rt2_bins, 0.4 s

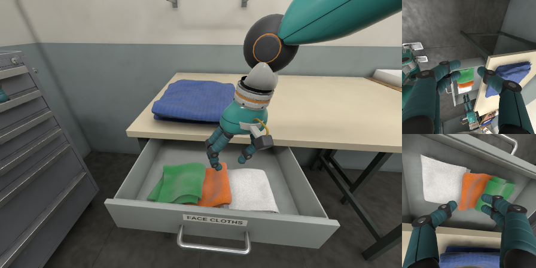R 476 -31 802, 6 13 -99, -35 93 10, 45, tips 0 -31 146, 12 30 147, -12 31 147. L 408 387 950, 34 -21 -91, 94 1 35, 30, tips 0 24 146, 12 -23 147, -12 -23 147. Base. Head 6 34. Camera 196 9 1061, 82 8 -56, 10 -100 0

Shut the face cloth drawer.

0 111 116 128 127 118 126 179 128 131 128 128 126 128 128 125 128 128 128 128 128 128 128 194 128 128 128 128 128 128 128 128 128 128 128 128 128 128
